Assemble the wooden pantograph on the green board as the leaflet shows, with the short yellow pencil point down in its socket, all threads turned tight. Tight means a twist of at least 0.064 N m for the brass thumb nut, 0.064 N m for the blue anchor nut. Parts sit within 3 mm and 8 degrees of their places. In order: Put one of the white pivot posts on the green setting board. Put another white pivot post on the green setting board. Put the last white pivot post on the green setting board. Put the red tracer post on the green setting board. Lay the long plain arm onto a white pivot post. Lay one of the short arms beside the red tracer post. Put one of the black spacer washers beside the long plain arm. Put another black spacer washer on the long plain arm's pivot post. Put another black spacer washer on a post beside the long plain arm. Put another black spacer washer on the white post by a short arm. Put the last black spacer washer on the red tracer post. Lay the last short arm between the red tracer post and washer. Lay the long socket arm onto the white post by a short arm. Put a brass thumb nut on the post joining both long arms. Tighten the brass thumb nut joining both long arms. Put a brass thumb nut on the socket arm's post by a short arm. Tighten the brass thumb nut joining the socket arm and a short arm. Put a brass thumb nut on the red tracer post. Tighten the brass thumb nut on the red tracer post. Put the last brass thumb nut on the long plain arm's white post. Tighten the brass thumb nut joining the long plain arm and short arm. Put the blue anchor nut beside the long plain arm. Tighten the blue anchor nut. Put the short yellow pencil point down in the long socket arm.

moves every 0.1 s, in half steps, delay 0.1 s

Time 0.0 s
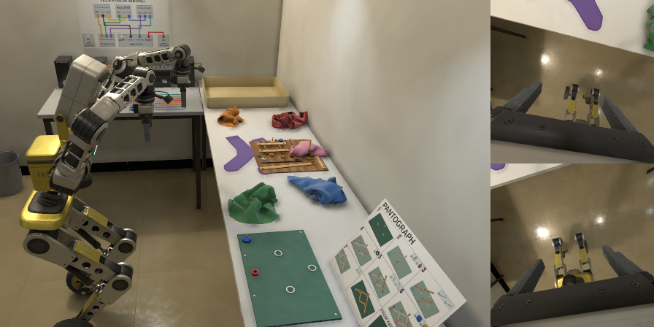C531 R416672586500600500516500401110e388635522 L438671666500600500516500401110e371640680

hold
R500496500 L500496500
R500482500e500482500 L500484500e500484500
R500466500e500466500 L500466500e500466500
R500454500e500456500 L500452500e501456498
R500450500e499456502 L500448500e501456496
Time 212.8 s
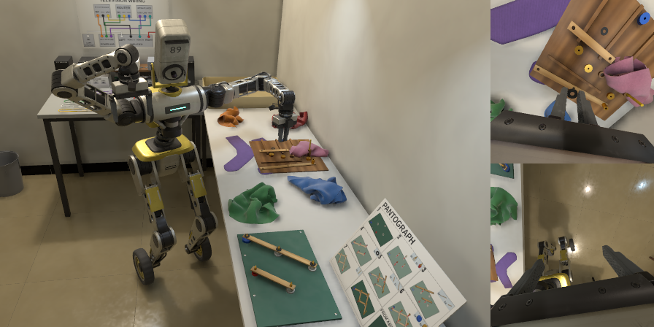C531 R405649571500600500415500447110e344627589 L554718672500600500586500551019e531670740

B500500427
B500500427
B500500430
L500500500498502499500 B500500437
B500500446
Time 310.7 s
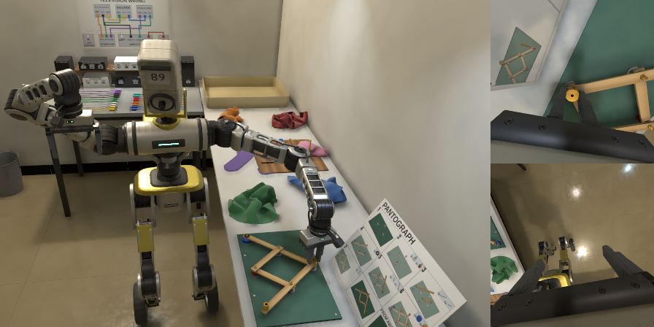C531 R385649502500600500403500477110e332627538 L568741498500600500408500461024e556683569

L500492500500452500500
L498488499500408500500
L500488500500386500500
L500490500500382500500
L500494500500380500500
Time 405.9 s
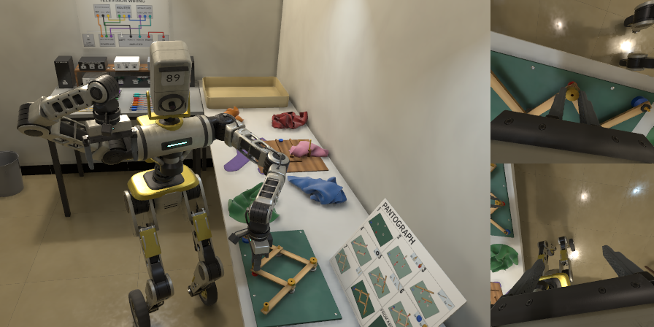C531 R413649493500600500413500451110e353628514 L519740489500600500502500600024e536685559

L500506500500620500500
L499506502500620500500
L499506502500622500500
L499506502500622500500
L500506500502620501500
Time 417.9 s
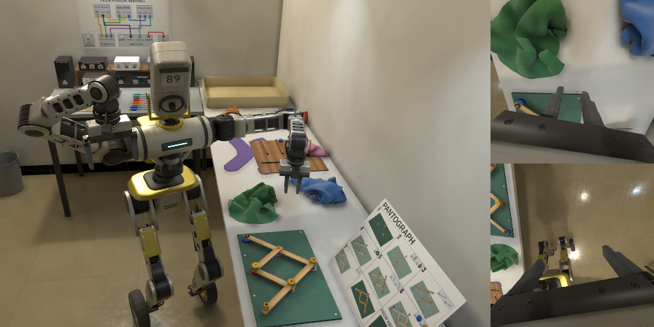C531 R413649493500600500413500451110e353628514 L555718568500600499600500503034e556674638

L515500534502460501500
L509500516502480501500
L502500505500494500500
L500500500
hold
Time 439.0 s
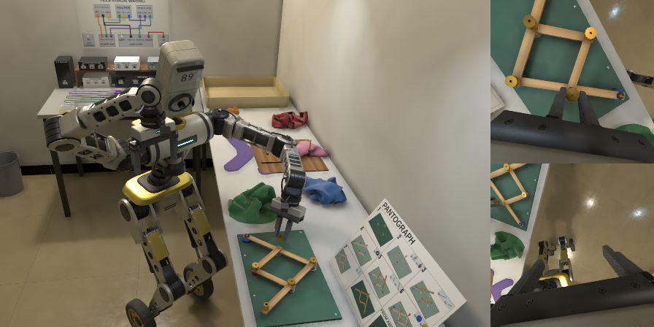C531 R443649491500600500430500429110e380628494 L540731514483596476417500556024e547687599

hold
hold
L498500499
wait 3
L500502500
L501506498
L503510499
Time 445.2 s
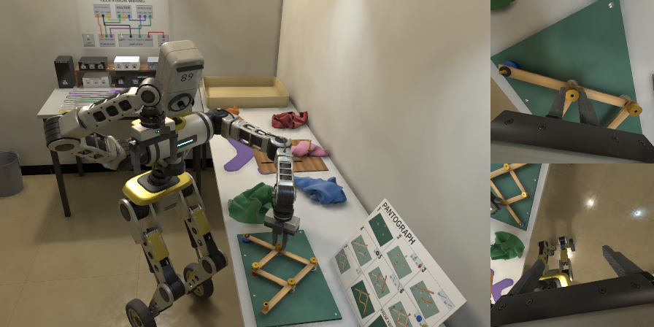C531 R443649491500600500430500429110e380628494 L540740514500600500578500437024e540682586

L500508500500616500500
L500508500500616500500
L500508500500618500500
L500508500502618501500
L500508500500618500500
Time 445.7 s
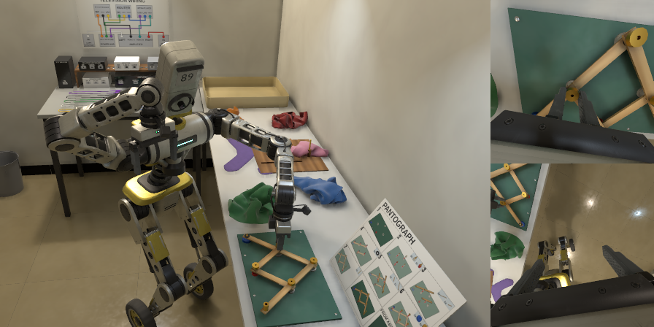C531 R443649491500600500430500429110e380628494 L540740514500600500493500400024e540682586

L500508500500618500500
L500508500500618500500
L500508500500618500500
L500508500500610500500
L500508500500570500500
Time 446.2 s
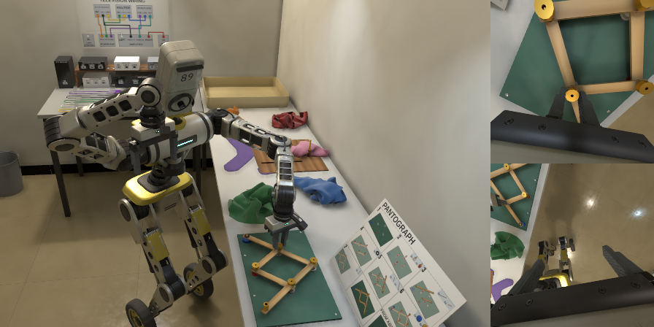C531 R443649491500600500430500429110e380628494 L540740514500600500406500466024e540681586

hold
L500506500500506500500
hold
hold
L500504500500500500510
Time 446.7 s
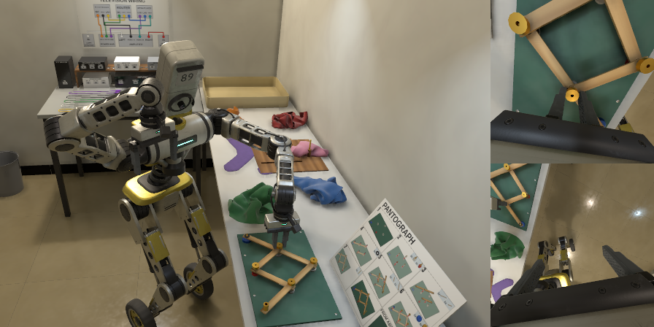C531 R443649491500600500430500429110e380628494 L540740514500600500403500478024e540681586

L500500500500492500509
L500498500500452500500
L500498500500408500500
L500500500500386500500
L500500500500380500500
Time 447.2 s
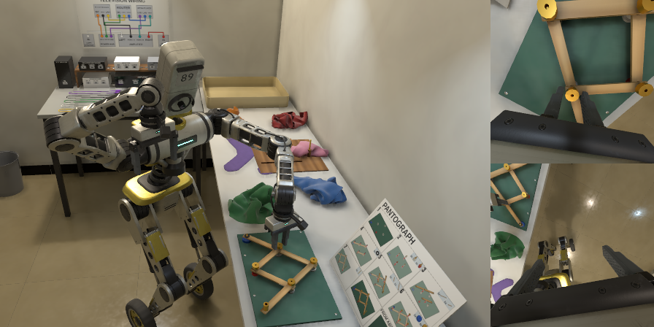C531 R443649491500600500430500429110e380628494 L540740514500600500422500438033e540681586

L500500500500380500500
L500500500500380500500
L500502500500382500500
L500500500500382500500
L500500500500380500500
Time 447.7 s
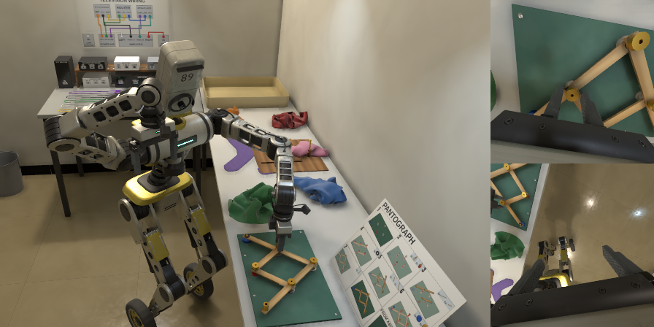C531 R443649491500600500430500429110e380628494 L540740514500600501520501402033e540681586

L500500500500380500500
L500500500500382500500
L500500500500382500500
L502500501500380500500
L502500501500380500500
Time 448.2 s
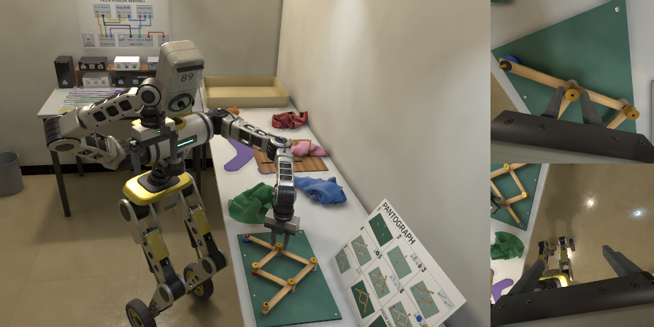C531 R443649491500600500430500429110e380628494 L540740514499600500599501484033e540682586

L500500500500382500500
L498500499500382500500
L500500500500380500500
L500500500501380498500
L500502500501382498500
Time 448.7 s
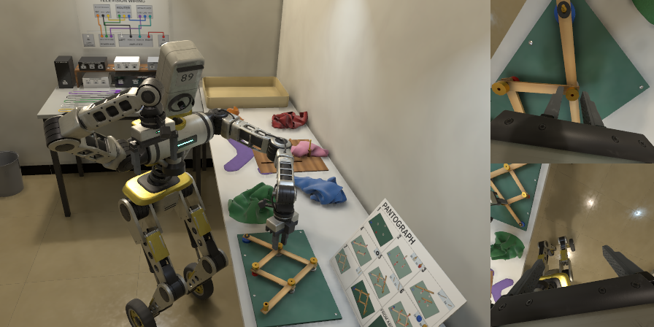C531 R443649491500600500430500429110e380628494 L541740514500600500560500580033e540683586

L498500499500382500500
L500500500500380500500
L502500501500380500500
L500500500500382500500
L500500500500382500500
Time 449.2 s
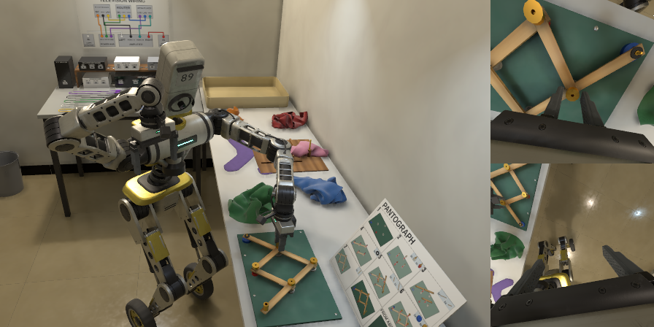C531 R443649491500600500430500429110e380628494 L540740514500600500466500594033e540684586

L500500500500380500500
L500500500500388500500
L500500500500430500500
L500500500500474500500
hold
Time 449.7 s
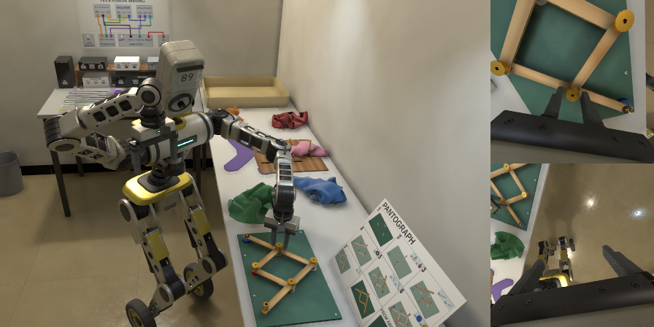C531 R443649491500600500430500429110e380628494 L540740514500600500406500535033e540685586

hold
L500502500500500500467
hold
hold
L500500500
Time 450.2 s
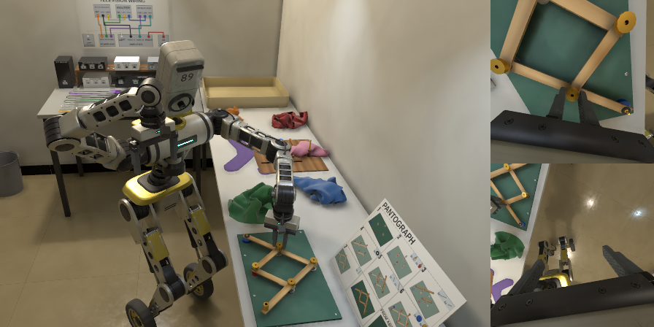C531 R443649491500600500430500429110e380628494 L540740514500600500406500535024e540685586

hold
L500504500
L500506500500510500500
L500506500500550500500
L500506500500592500500
L500506500500614500500
L500506500500620500500
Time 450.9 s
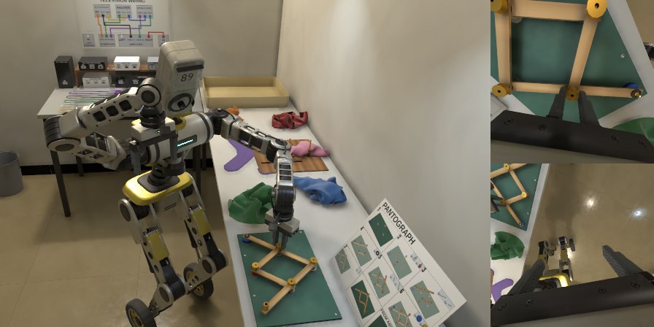C531 R443649491500600500430500429110e380628494 L540740514500600499439501579024e540685586

L500506500500620500500
L500506500500620500500
L500506500500622500500
L500506500500622500500
L500506500500620500500
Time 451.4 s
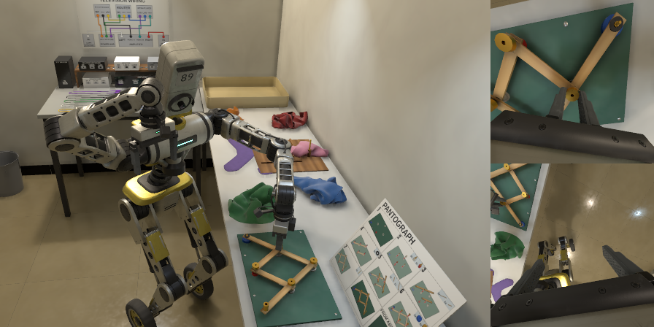C531 R443649491500600500430500429110e380628494 L540740514500600499533501594024e540684586

L500506500500620500500
L500506500500620500500
L500506500500620500500
L500506500500620500500
L500506500500622500500
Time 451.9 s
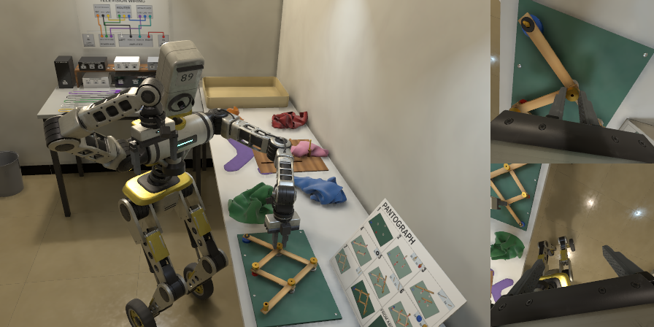C531 R443649491500600500430500429110e380628494 L540740514499600500599501514024e540683586

L502506501500622500500
L502506501500620500500
L502506501500620500500
L502506501500620500500
L502506501500620500500
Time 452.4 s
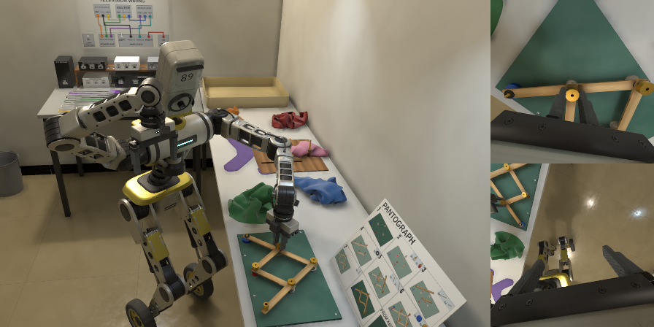C531 R443649491500600500430500429110e380628494 L540740514499600500558500418023e540682586

L500506500500620500500
L500506500500620500500
L500506500500622500500
L502506501500622500500
L502506501500620500500
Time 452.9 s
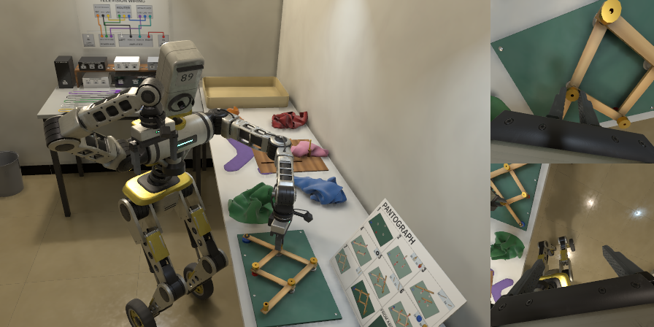C531 R443649491500600500430500429110e380628494 L540740514500600500444500417023e540681586

L500506500500620500500
L500506500500612500500
L500506500500572500500
L500506500500528500500
hold
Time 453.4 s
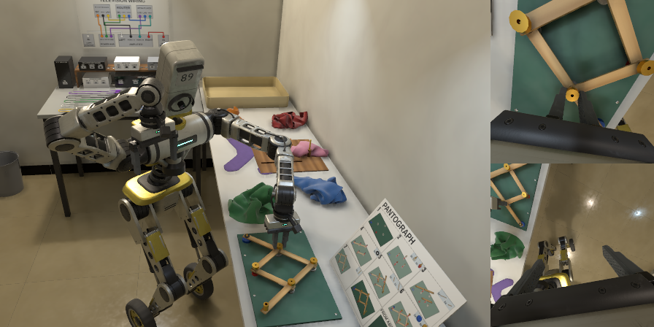C531 R443649491500600500430500429110e380628494 L540740514500600500403500477023e540681586

hold
L501502503500500500511
L501498503500492500500
L500498500500452500500
L498498499500408500500
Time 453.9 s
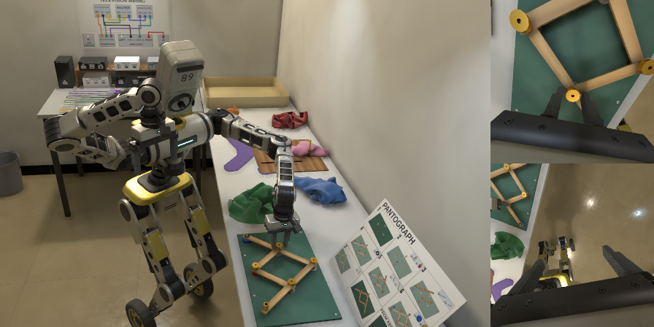C531 R443649491500600500430500429110e380628494 L540740514500600500407500464034e541681586

L500500500502386501500
L500500500502382501500
L500500500500380500500
L500500500500380500500
L500500500500382500500
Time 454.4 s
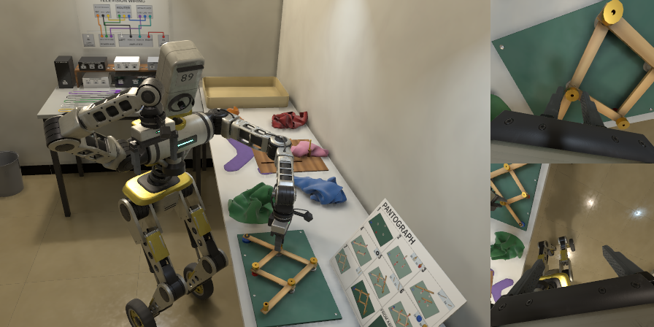C531 R443649491500600500430500429110e380628494 L540740514500600500477500403034e540681586

L500500500500382500500
L500500500500380500500
L500500500500380500500
L500500500501382498500
L500500500501382498500
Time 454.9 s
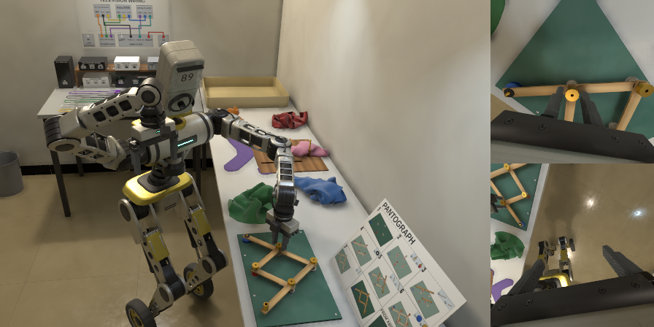C531 R443649491500600500430500429110e380628494 L540740514500600500582500443034e540682586

L500500500500380500500
L500500500500380500500
L500500500500380500500
L500500500500382500500
L500500500500382500500
